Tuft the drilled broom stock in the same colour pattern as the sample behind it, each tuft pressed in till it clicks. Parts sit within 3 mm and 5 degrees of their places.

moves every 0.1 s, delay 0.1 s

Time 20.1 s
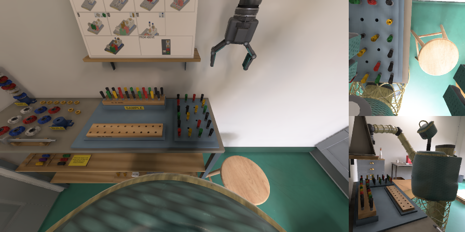C547 R553553367500600499597500475112e621476270

hold
B495500500
B482500498
B467500497
B455500495
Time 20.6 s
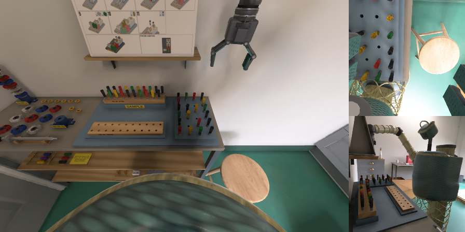C547 R553554367500600499597500475112e621476271

B451500495
B453500495
B461500496
B475500497
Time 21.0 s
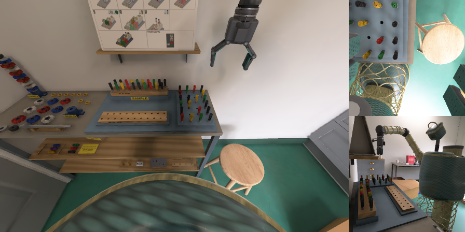C547 R553553367500600500597500475112e621476270

B490500502
B496500515
B495500534
R497499499 B493500549
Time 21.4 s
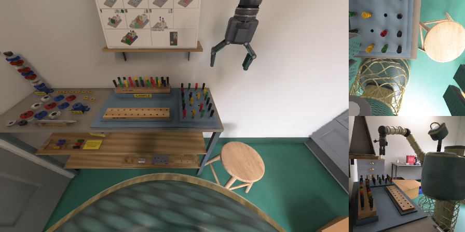C547 R553553367500600499597500475112e621476268

R496499500 B492500555
B492500554
B493500544
R500499499 B496500527
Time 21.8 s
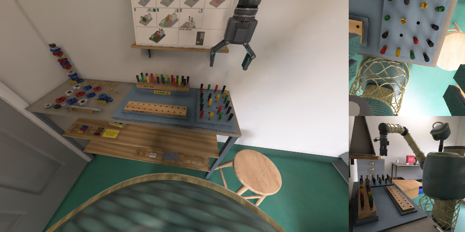C547 R552553367500600499597500475112e622476268

R501499499
R503500499
hold
hold
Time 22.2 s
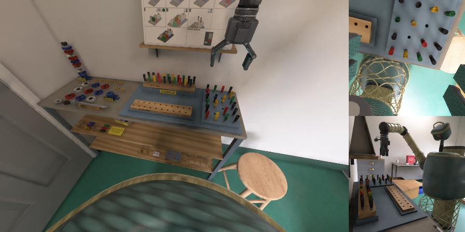C547 R553553367500600499597500475112e621476270

hold
hold
R504505495500500500460
R508511490500500500460
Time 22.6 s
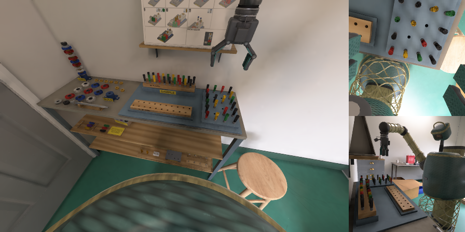C547 R553553367500600499597500475112e621476270

R514518484500499500460
R520524478500499500460
R523528474500498500463e527512481
R524530472e529514480
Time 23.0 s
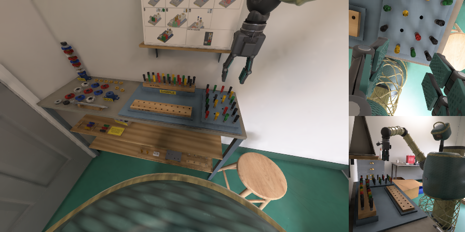C547 R560562359500600500597500476046e627478264

R524532473500498500500e527514480
R522531474500498500500e524514481
R517526479e519512485
R513520485e513509490
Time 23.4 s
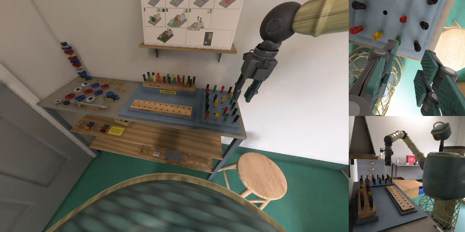C547 R571577346499600500598501479033e641485254

R508514490e508506494
R504509494e505504497
R502506497
R501504499
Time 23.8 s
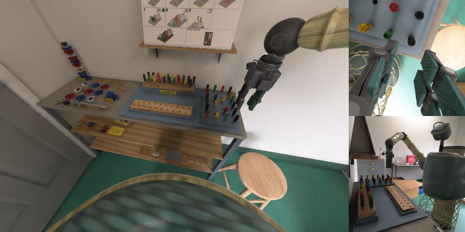C547 R573582343500600500598500479033e644487253

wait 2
R500500500
hold
R500502501
R502509505
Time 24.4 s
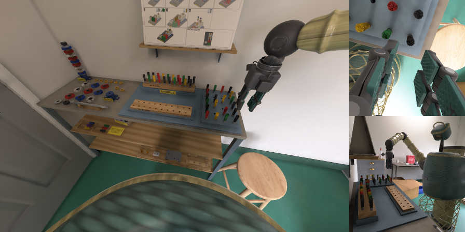C547 R574583343500600500598500479033e644487253

R505519509500500500491
R504532507e502508516
R501540502e503510518
R499541500e501510518
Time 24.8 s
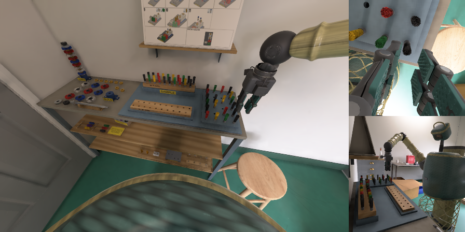C547 R575591346500600500598500479024e644489257

R499536500e500508516
R500524500e500505511
R500512500e501503506
R500504500
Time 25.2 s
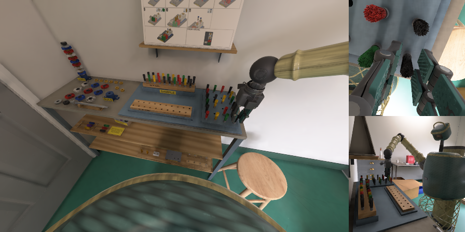C547 R575607346500600499598500479024e645493265

hold
hold
R499500500500500500475
hold
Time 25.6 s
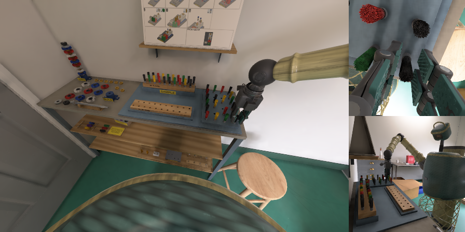C547 R575608346500600500598500479024e645493265

hold
hold
hold
hold
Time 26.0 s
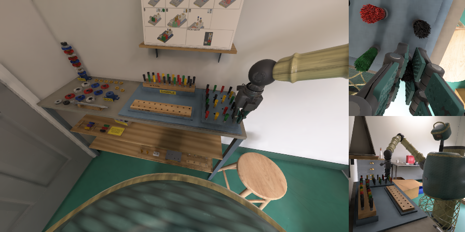C547 R575608346500600500598500479009e645493265

hold
R500490499
R500480500
R498466500e499493485
R494458501e497490485
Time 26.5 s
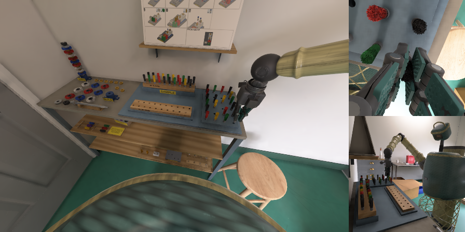C547 R575602346500600500598500479008e644492263

R482461505e487485498
R466470511e476482514
R455484515e468483526
R451494516e465486532
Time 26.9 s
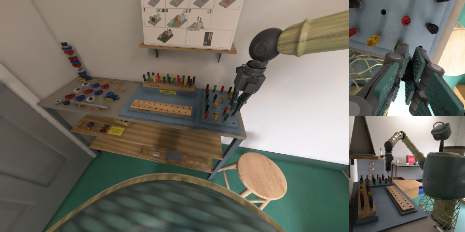C547 R565586349500600500598500479008e639486261

R450500515e465489534
R450503516e464491534
R449505516e463493534
R449505516e463495533
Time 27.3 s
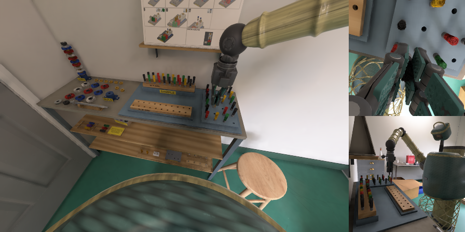C547 R543586356501600499598499479008e623480276

R449504516e461496532
R449504516e461498530
R450504516e461500529
R450505516e460502528
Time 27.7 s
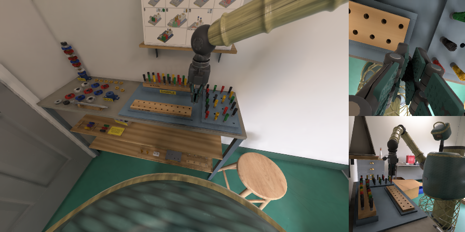C547 R521588362500600499598499479008e605478290

R450505516e460503526
R449505516e459505525
R450504516e459506524
R450504516e460507523
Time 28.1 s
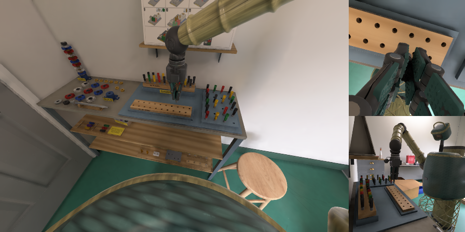C547 R499590369500600499598499479008e587479302

R450504516e459509522
R450504516e459511519
R450504516e458513519
R450504516e458513518
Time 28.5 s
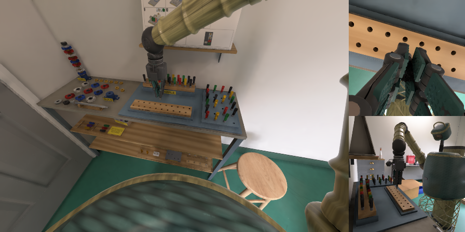C547 R477591376500600499598499479008e568483311

R451505516e458515517
R452506516e459517515
R458506514e463516512
R465506511e470514510
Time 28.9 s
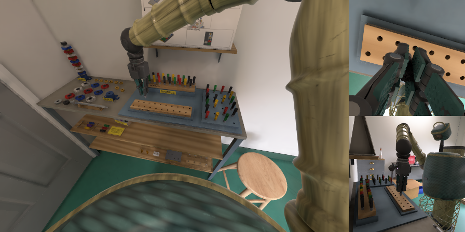C547 R456593382500600499598499479008e549490318

R476506508
R486506505
R493505503
R497503502
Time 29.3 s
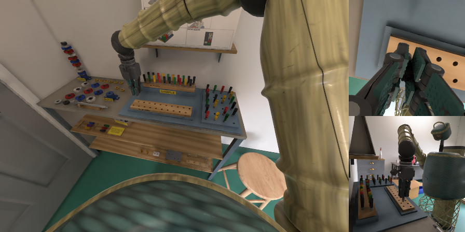C547 R446596385500600500598500479008e539495322

R499502500
hold
hold
hold
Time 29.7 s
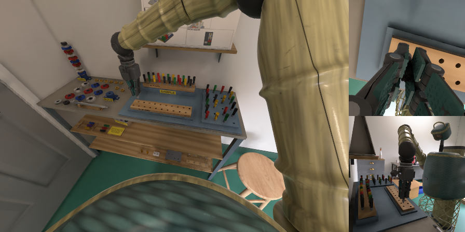C547 R446597386500600500598500479008e538495322

R500504499
R500507497
R499509497
R499508499
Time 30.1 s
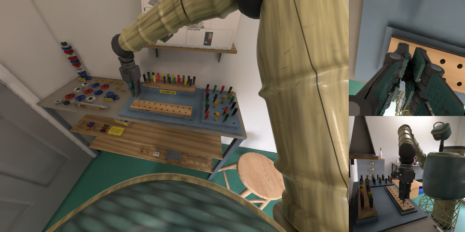C547 R446599385500600500598500479008e538496322

R500508500
R501508500
R500508499
R500507500
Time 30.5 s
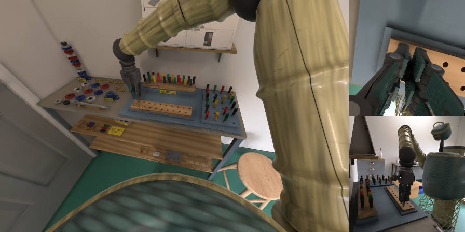C547 R446603385500600500598500479008e537497323

R500504500
Re502502502
hold
hold
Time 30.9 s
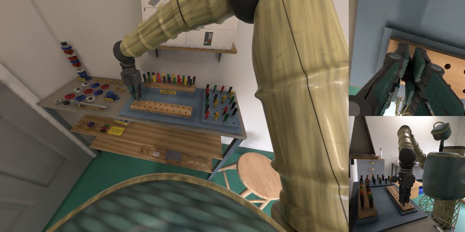C547 R445604385500600500598500479008e537498324

R500507500
R500513500
R500513500
R500514500
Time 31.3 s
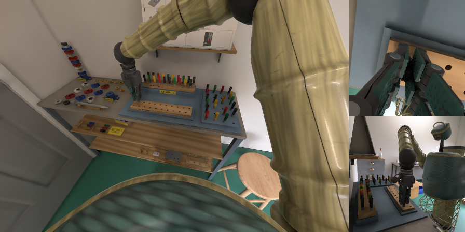C547 R445605385500600500598500479008e537498324

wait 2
R500507500
R500502500500500500512
R500500500
hold
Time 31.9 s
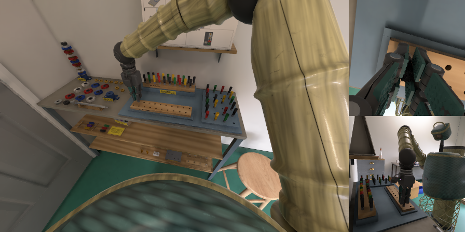C547 R445605385500600500598500479012e537498324

hold
hold
hold
R500491500e503499500
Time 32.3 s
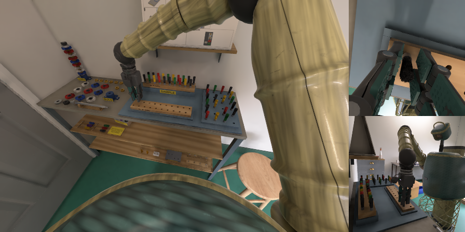C547 R445605385500600500598500479020e537498323

R501481500
R502467499
R505459498500499500513e509485489
R519462495e522483488
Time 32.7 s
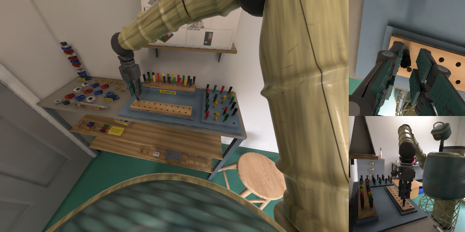C547 R446595385500600500598500479020e539495321

R536474493e533481487
R546485490e540482487
R549496489e542486488
R550503489e542490488
